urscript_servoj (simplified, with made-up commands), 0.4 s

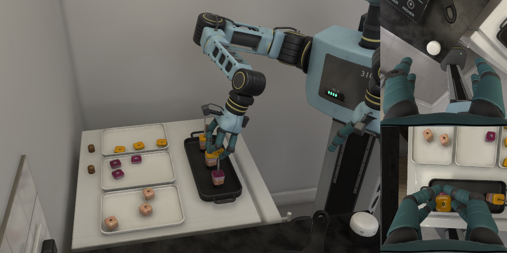R joints 111 50 -107 120 -102 87 11, 476 -207 149, 34 -21 -92, -53 -85 0, 0, tips 19 -10 128, 19 6 126, -19 22 130, -19 -22 131. L joints 118 47 -89 109 -64 104 -25, 398 165 284, 0 0 -100, 0 -100 0, 112, tips 19 66 131, 19 -66 131, -19 -66 131, -19 66 131. Torso joints 683. Base. Camera 1164 384 837, -59 -59 -56, -70 71 -1
right: servoj([1.9386, 0.8735, -1.8705, 2.0978, -1.7853, 1.5208, 0.2005])
right: rq_move(255)
right: set_thumb([0.019, -0.010, 0.128])
right: set_index([0.019, 0.006, 0.126])
right: set_middle([-0.019, 0.022, 0.130])
right: set_ring([-0.019, -0.022, 0.131])
left: servoj([2.0655, 0.8282, -1.5498, 1.9088, -1.1183, 1.8152, -0.4301])
left: rq_move(0)
left: set_thumb([0.019, 0.066, 0.131])
left: set_index([0.019, -0.066, 0.131])
left: set_middle([-0.019, -0.066, 0.131])
left: set_ring([-0.019, 0.066, 0.131])
set_torso([0.683])
set_base([0.000, 0.000, 0.0000])

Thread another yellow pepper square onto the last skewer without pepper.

right: servoj([1.9365, 0.8735, -1.8726, 2.0968, -1.7888, 1.5192, 0.2003])
right: rq_move(240)
right: set_thumb([0.019, -0.015, 0.129])
right: set_index([0.019, 0.011, 0.127])
right: set_middle([-0.019, 0.012, 0.127])
right: set_ring([-0.019, -0.012, 0.128])
left: servoj([2.0657, 0.8262, -1.5498, 1.9063, -1.1180, 1.8159, -0.4305])
set_base([0.000, 0.000, -0.0002])
